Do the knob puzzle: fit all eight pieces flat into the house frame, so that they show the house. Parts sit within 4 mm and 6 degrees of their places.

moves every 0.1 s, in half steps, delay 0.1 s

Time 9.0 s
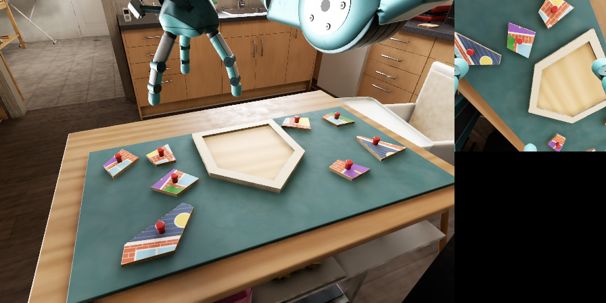C535 R481542368496600505570499572148t500416653i573542653m427542653e530506326

hold
R501512494502500501500t500506500i495497500m505497500
R500532485503502503500t500512500i490494500m510494500
R498578455508508506500t500511500i490494500m510494500
R495634417515514506500t500509500i491495500m509495500
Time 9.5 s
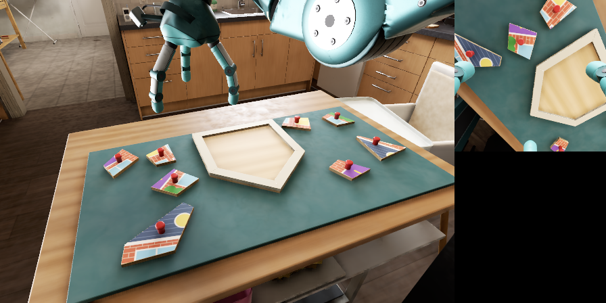C535 R481548366494600507571499570133t500425653i565538653m435537653e531509324

R493654381516518498500t500506500i491495500m509495500
R491636359515522485500t500505500i491495500m509495500
R491592359514524473500t500505500i491495500m509495500
R490542378511522464500t500507500i491495500m509495500
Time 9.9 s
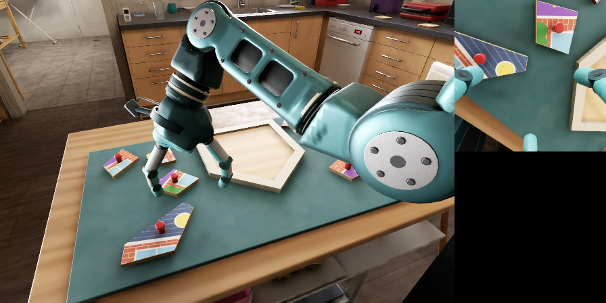C535 R480578340503598518580487559111t500434653i554531653m446531653e539530298

R492512414506518466500t500508500i490494500m510494500
R495502452501510477500t500508500i490494500m510494500
R498500480501504487500t500508500i490494500m510494500
R501498494500502496500t500508500i490494500m510494500
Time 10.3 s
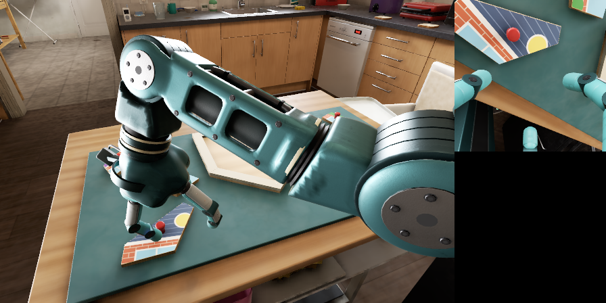C535 R479581323526594522581467549087t500443653i542525653m458525653e535532287

Rt500508500i489494500m511494500
Rt500510500i489494500m511494500
Rt500512500i489494500m511493500
Rt500512500i489494500m511494500
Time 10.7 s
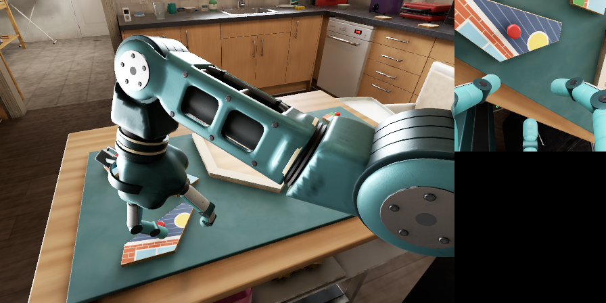C535 R479581323527594521581466548059t500455653i530517653m470517653e534532287

Rt500513499i495497499m506497499
Rt500513499i495497499m505497499
Rt500507499
Rt500507498i486492495m513492495
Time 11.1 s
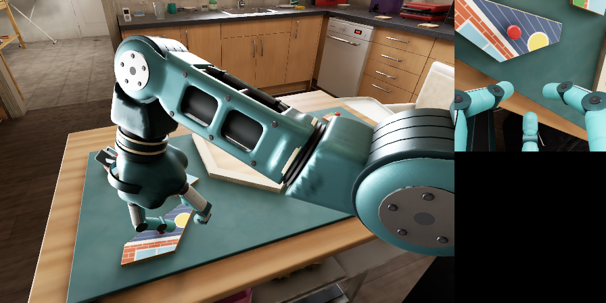C535 R479581323527594521581466548036t500471652i522512652m479512652e534532287

Rt500502500i499499500m501500500
Rt500503501
Rt500502501
Rt500506497i492495496m508495496 B503500505
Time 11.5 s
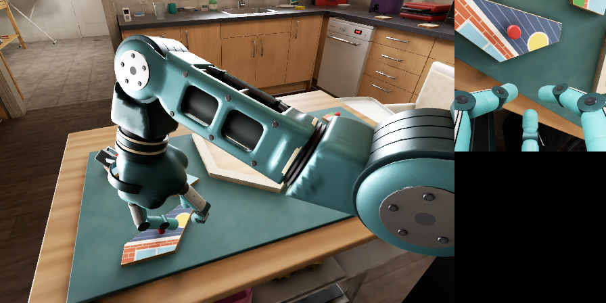C535 R479581323527594521581466548028t500475652i518511652m482511652e534532287

Rt500501500i501501500m499501500 B511500517
Ri503502501m497502501 B522501534
R498502504 B532501549
B540502559
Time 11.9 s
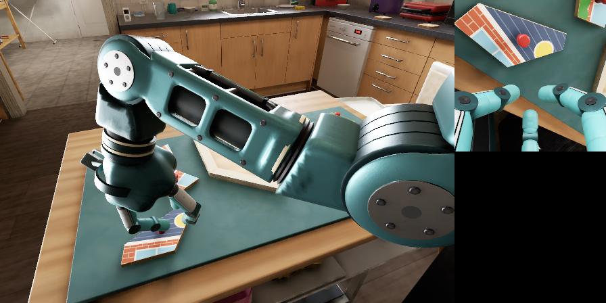C535 R474580322525594524577466554028t500477652i519511652m481511652e532532290

B544503566
R496502502 B544503567
B541502562
B536502553
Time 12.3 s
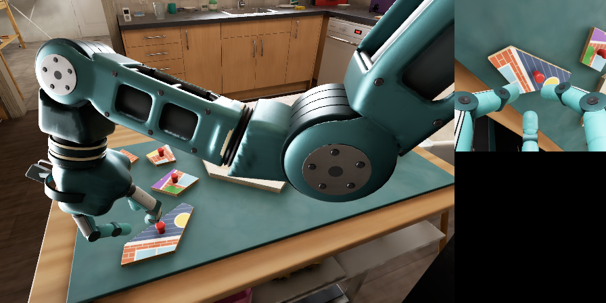C535 R457581322520594527565466568030t500476652i520512652m480512652e522532300

B528501543
B518501527
R504498499 B507500511
R504498499
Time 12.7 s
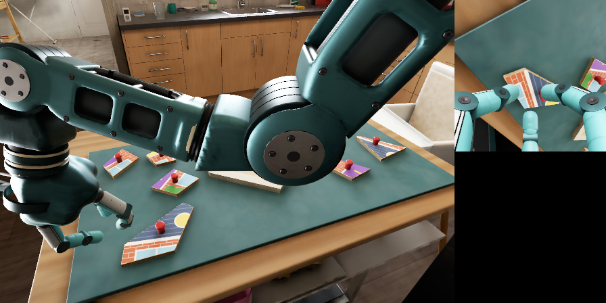C535 R448581319517594530557466575030t500476652i520512652m480512652e513532305

hold
hold
hold
hold
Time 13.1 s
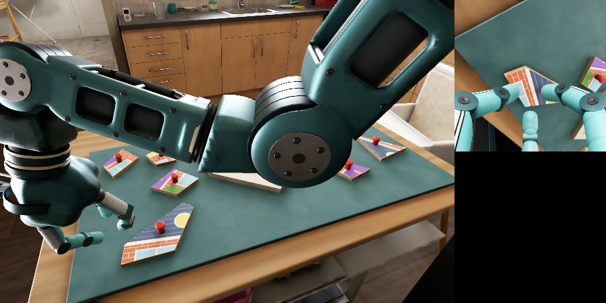C535 R449581318517594530557466575030t500476652i520512652m480512652e513532306

hold
hold
hold
R510506504500500503500
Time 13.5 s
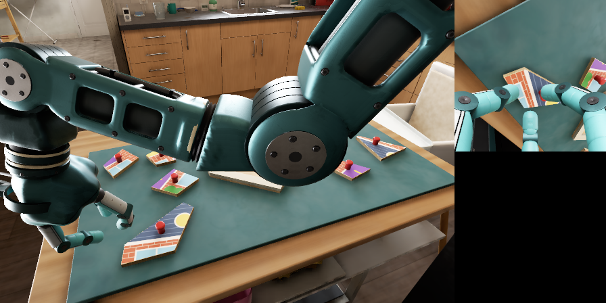C535 R448581319517594530557466575030t500476652i520512652m480512652e513532306

R520514517499500504500
R544526538497498506500
R565534554
R565528554500500497500
